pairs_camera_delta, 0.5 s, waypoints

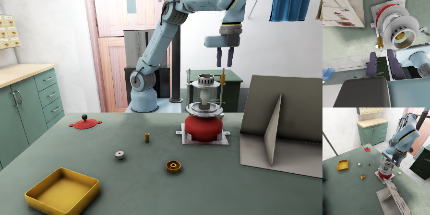R 221 -148 690, 3 92 38, -100 1 7, 23. Base. Camera 405, -3 -92 -39

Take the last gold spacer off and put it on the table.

position x=-4 y=+40 z=+16 rotation rx=+0.0 ry=+0.0 rz=-0.1 | base forward=+0 left=+0 turn_left=+0.0
